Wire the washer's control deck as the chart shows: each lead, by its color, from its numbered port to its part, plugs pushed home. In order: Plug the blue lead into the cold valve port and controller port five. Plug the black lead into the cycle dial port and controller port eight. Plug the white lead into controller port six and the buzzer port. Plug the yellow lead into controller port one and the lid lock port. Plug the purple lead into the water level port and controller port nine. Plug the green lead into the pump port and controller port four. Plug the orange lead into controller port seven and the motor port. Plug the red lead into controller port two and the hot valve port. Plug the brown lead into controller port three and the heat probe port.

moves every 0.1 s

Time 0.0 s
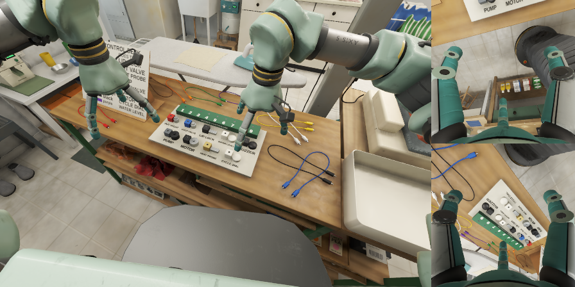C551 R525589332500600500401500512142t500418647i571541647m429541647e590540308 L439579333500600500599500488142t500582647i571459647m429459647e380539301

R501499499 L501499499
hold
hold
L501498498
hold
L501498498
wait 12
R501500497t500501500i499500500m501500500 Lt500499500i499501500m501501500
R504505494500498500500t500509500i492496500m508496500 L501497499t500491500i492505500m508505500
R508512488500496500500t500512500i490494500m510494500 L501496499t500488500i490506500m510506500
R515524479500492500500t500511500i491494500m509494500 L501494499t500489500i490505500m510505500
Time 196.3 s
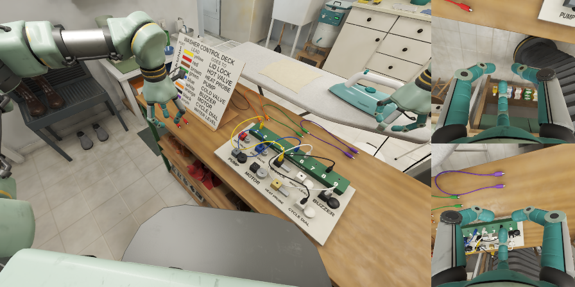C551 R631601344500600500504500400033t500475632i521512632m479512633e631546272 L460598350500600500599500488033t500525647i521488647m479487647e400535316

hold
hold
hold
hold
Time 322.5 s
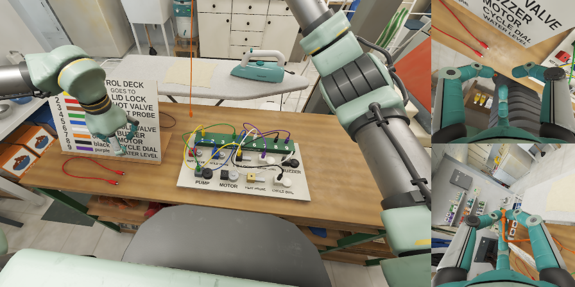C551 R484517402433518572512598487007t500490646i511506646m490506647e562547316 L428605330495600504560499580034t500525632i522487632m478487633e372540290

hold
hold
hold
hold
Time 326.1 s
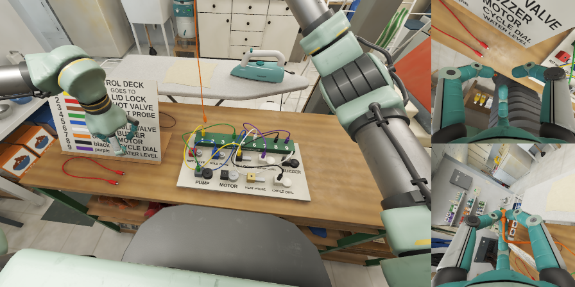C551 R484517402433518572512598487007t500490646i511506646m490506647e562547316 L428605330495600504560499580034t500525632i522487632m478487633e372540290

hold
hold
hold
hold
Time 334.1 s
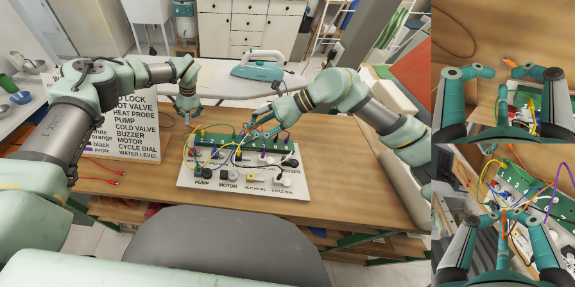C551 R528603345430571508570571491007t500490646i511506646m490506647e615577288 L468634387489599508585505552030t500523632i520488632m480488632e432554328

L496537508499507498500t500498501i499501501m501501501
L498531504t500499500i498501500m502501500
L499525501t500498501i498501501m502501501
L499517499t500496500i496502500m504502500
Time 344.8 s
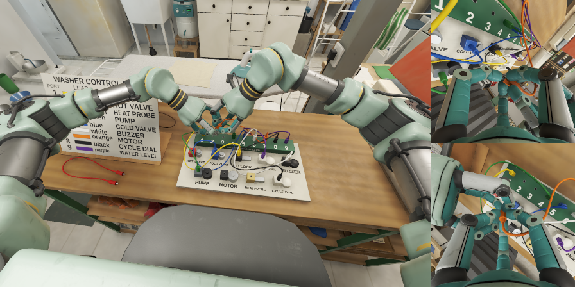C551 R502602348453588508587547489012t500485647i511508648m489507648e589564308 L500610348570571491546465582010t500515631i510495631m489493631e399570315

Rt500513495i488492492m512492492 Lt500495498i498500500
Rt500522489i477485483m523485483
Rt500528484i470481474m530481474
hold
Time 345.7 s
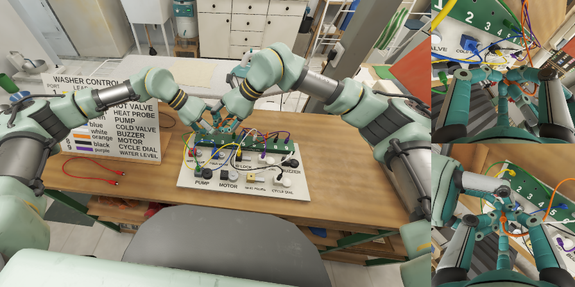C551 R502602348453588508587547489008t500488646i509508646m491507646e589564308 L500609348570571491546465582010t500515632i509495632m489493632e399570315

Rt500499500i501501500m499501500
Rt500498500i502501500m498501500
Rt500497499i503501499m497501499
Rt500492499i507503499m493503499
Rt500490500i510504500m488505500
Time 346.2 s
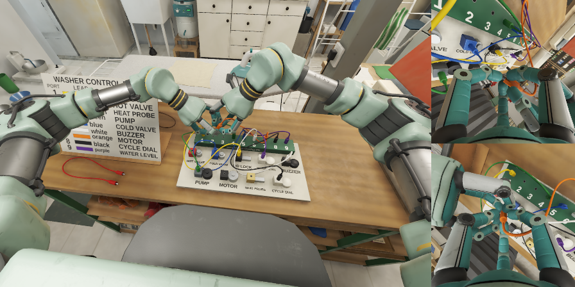C551 R502602348453588508587547489021t500481646i515511646m485510646e589564308 L500609348570571491546465582010t500515632i509495632m489493632e399570315

Ri508503501m491503501
Ri505501501
Ri502500500
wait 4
R501498498
R502497498
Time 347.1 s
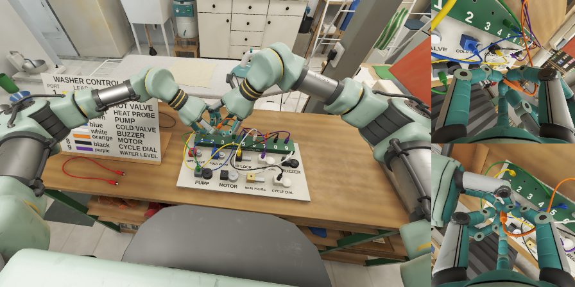C551 R502602348453588508587547489034t500475646i522513647m478513647e589564308 L500609348570571491546465582010t500515632i509495632m489493632e399570315

R504492498
R508484497
R514474496
R519465495
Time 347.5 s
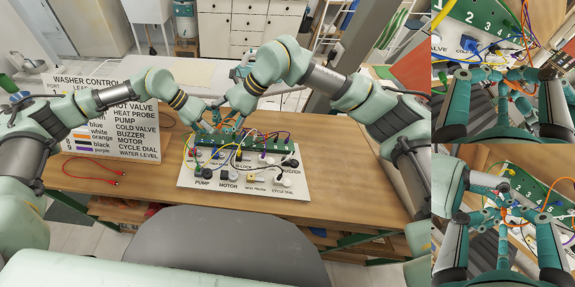C551 R505597347453588508587547489034t500475646i522513647m478513647e591562308 L500609348570571491546465582010t500515632i509495632m489493632e399570315

R520463496
R516468496
R511478497
hold
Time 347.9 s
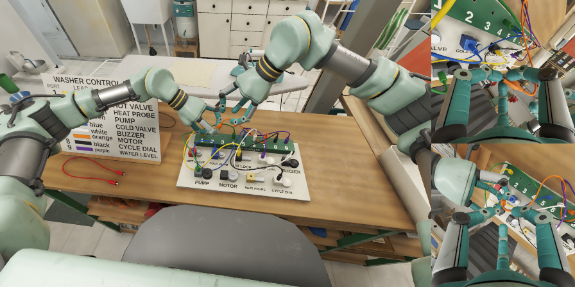C551 R510587346453588508587547489034t500475646i522513647m478513647e595555306 L500609348570571491546465582010t500515632i509495632m489493632e399570315

hold
hold
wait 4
R494500501499498498500
R487502503497497497500
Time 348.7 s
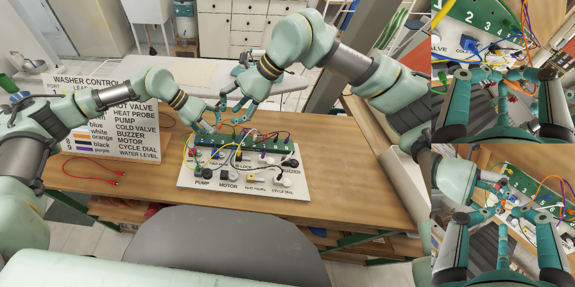C551 R510587346453588508587547489034t500475646i522513647m478513647e595554306 L500609348570571491546465582010t500515632i509495632m489493632e399570315

R478508505495495495500
R474515506494495495500
R480521504495496496500
R490525501t500503500i498498500m502498500
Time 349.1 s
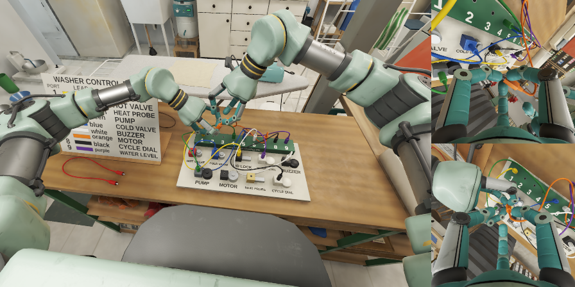C551 R503592348458591499590542491034t500475646i522513647m478513647e585553311 L500610348570571491546465582010t500515632i509495632m489493632e400570315

R501524498499499499500t500505499i494496498m506496498
R505521497t500503500i498498500m503498500
R504517498t500504500i496498500m504498500
R500514498t500504501m503499501
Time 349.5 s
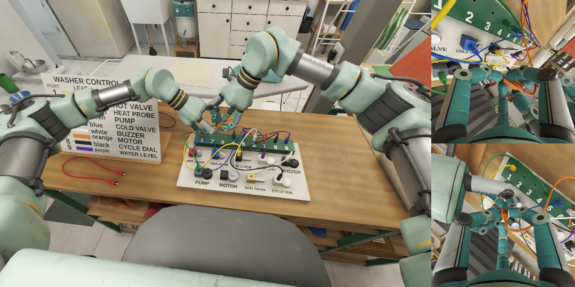C551 R503600348459591498591541491025t500480646i518510646m482510646e585557311 L500609348570571491546465582010t500515632i509495632m489493632e399570315

R498509498t500504500i496498500m504498500
Rt500505500i496498500m504498500e496508501
R499501499t500505500i497498500m504497500
Rt500505500i496497500m504497500
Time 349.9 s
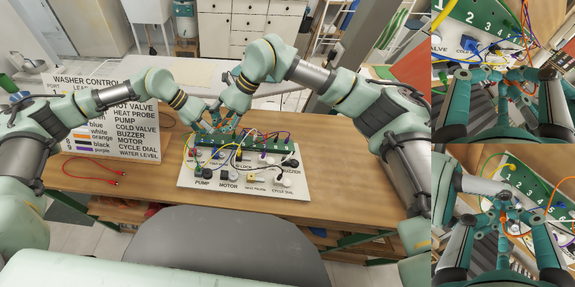C551 R502602348459591498591541491014t500486647i514509647m487508647e585560311 L500609348570571491546465582010t500515632i509495632m489493632e399570315

Rt500501500i496497500m504497500
Rt500499500i496496500m501500500
R500499498i496496499m500500499
Rt500507497i494494496m509495496
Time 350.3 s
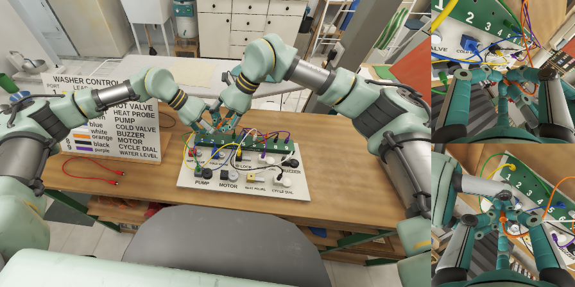C551 R502602348459591498591541491012t500486647i511508647m487507647e584560311 L500609348570571491546465582010t500515632i509495632m488493632e399570315

Rt500517491i483488487m521488486
Rt500525485i473482477m531483476
Rm529483477
Rt500518490i480486485m523487484
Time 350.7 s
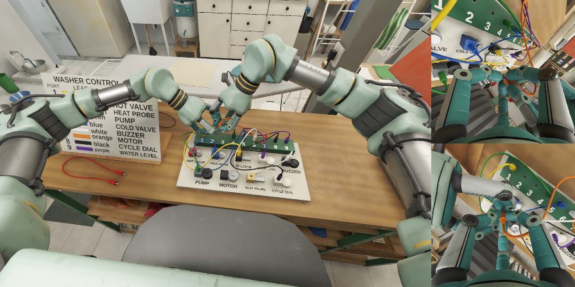C551 R502602348459591498591541491008t500488646i509507646m490506646e584560311 L500609348570571491546465582010t500515632i509495632m488493632e399570315

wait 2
Lt500498499i500501500m503504498
Lt500500501i499500500m501500500
Lt500502500i501499500m499499500
Lt500503500i503498500m497499500
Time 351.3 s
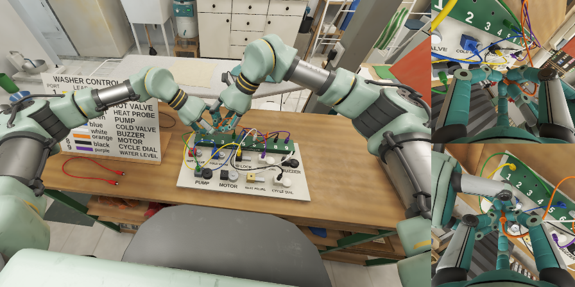C551 R502602348459591498591541491008t500488646i509507646m490506646e584560311 L500609348570571491546465582011t500516632i509494632m488492632e399570315

Lt500504499i504498500m496499499
Lt500508501i510495500m492497500
Lt500511502i510494500m492496500
Lt500510502m494497501
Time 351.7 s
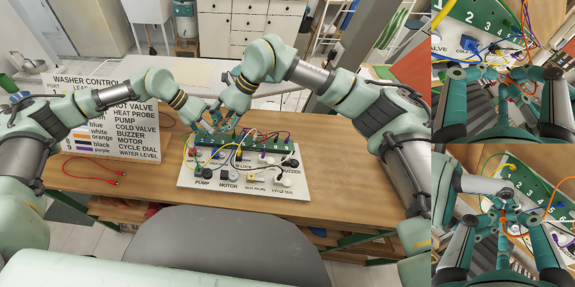C551 R502602348459591498591541491008t500488646i509507646m490506646e584560311 L500609348570571491546465582028t500524633i518490632m481489632e399570315

Lt500503500
Lt500498499
Lt500496499
hold
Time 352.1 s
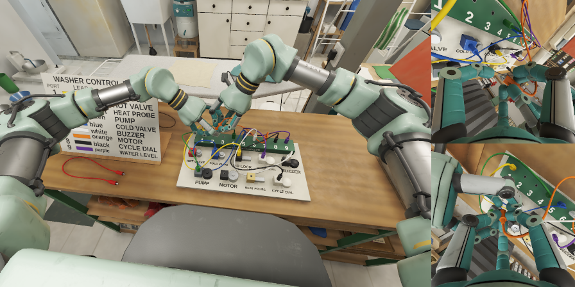C551 R502602348459591498591541491008t500488646i509507646m490506646e584560311 L500609348570571491546465582034t500526633i521487632m479488632e399570315

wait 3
Rt500519489i480485485m522486484
L498499499
L494498500
R501499498 L485497499
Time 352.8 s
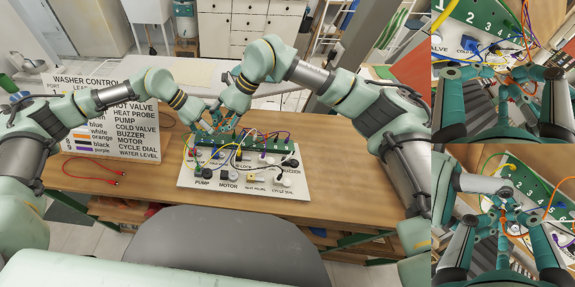C551 R502602348459591498591541491008t500488646i509507646m490506646e584560311 L499609348570571491546465582033t500525633i521487632m479488632e399570315

R501499496500500499500 L476495497
R502501487500501494500 L466493488
R503503473501501487500 L458491475
R504507457501501480500 L452489464501500501500
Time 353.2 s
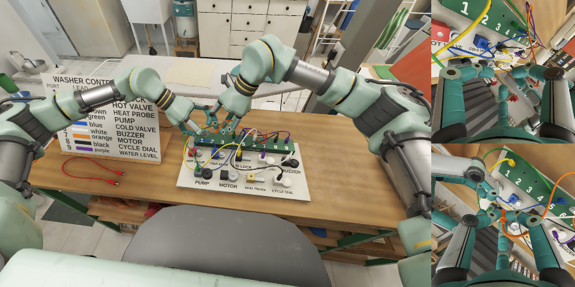C551 R503603345464593499593536491008t500488646i509507646m490506646e584558311 L489608345570571491546465582033t500525633i521487632m478488632e390568309

R505511443501502473500 L448487459501500504500
R506518442500502473500t500521488i477484482m525484482 L444486468501500510500
R507524452500502476500t500523485i474482478m527483478 L440485485502500518500
R506530468500501484500t500526483i472481475m530482475 L437486503502500525500
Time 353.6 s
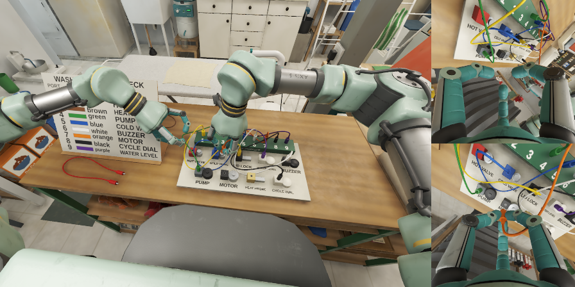C551 R505609328493600500599507489007t500488646i509507646m490505646e579551314 L471604335563577493548468581033t500525632i521487632m478488632e377562298

R505532484t500521488i478484483m524485482 L437486516503500529500
R503529493t500518490i479486485m523487484 L443488520503500528500
R501522497 L455490517502500523500
R500514498 L471493511501500516500
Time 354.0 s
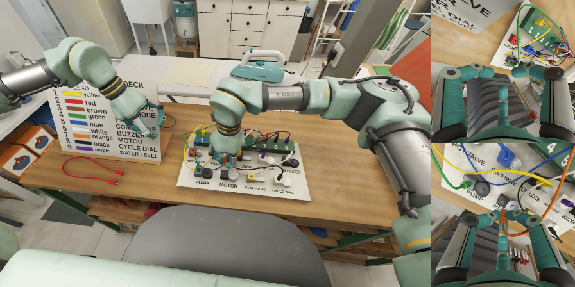C551 R507619323500600500599500489008t500488646i509507646m490506646e576556314 L450601340538593496556481581033t500525632i521487632m478488632e375552296

L485496505
hold
hold
hold
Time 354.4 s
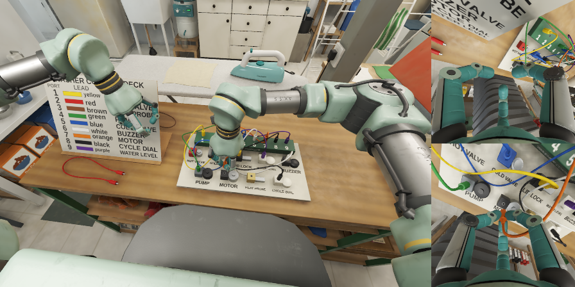C551 R506621323500600500599500489008t500488646i509507646m490506646e576557314 L446600342531595496557485581033t500525632i521487632m478488632e376550297

hold
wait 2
R501501499
R501505499500501500500
R501511499499501500500
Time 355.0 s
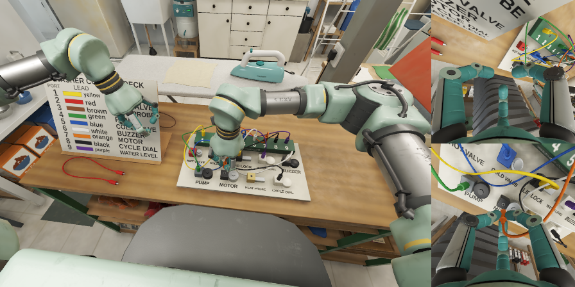C551 R506622324500600500599500488008t500488646i509507646m490506646e576557314 L446600342531595496557485581033t500525632i521487632m478488632e376550297

R501516499
R501518499
R501518499
R500515499e498515499
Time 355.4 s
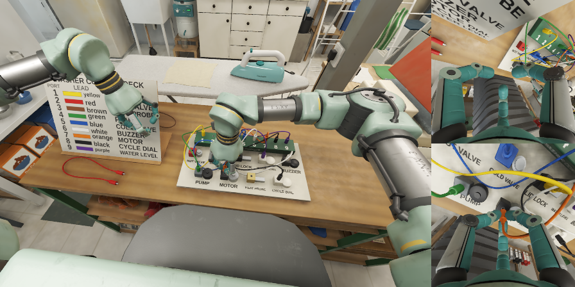C551 R506628324500600499599500488008t500488646i509507646m490506646e576561314 L446600342531595496557485581033t500525632i521487632m478488632e376550297

R500513498
R501511498
R501511499t500520489i477485483m524486482
R501511500t500522487i475483480m527484479
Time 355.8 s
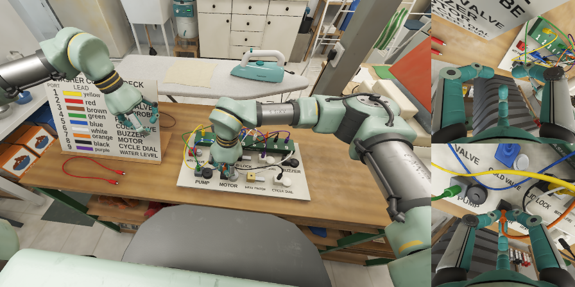C551 R506630324500600499599500488007t500488646i509507646m490506646e575564314 L446600342531595496557485581033t500525633i521487632m478488632e376550298

R501511500t500524485i472482477m529483477
Rt500525483i471481475m530483475
Rt500525484
hold
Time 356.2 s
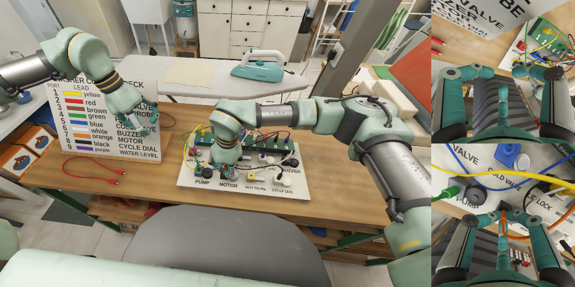C551 R506632324500600499599500488007t500489646i509508646m490506646e575565314 L446600342531595496557485581033t500525633i521487632m478488632e376550298

hold
Rt500513493i484489489m517490489 L497504493502506502500
R501504499t500499500i499500500m501500500 L492510485505512505500
R501503499t500498500i501500500m499500500 L484521471508524509500
R501502499t500497500i502501500m499501500 L477529460509533513500
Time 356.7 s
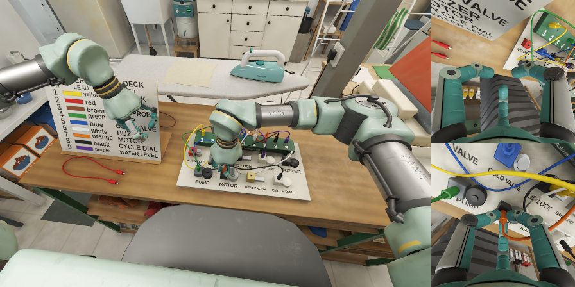C551 R506632324500600499599500488011t500487646i510509646m488507646e575565314 L443603338526597497567484573033t500525633i521487632m478488632e374550295

Rt500497500i503501500m498501500 L472536452509540516500
R501497499t500494500i507502500m494503500 L471539449508542517500
R501495499m494504500 L475539455506538515500
R501491499t500496500i505501500m495503500 L481536464504530512500
